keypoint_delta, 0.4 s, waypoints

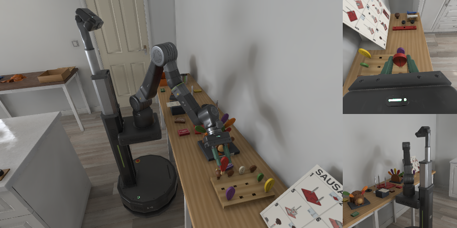R 194 567 495, 18 61 -77, -97 -2 -24, 37. Base. Camera 744, -3 53 84, 100 5 0

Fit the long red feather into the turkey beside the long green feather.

R464440619483496495556495508 B500500500
